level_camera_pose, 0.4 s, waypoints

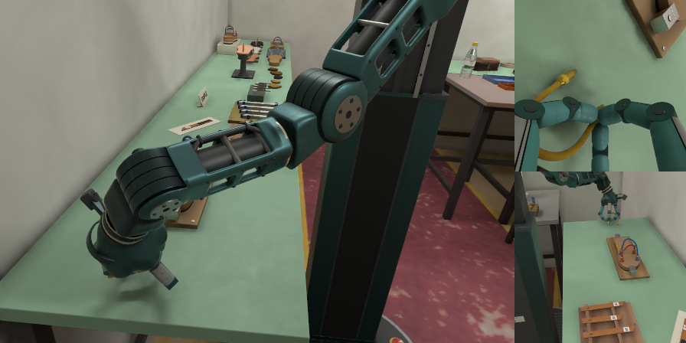R -142 427 471, 12 84 52, 94 -27 21, 5, tips 0 -12 137, 5 3 138, -13 7 137. Base. Camera 458, 3 46 89, 100 -6 0
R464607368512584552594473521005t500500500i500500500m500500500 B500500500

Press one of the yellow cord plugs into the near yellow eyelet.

R465606368512584552594473521000t500503498i496498497m503498498
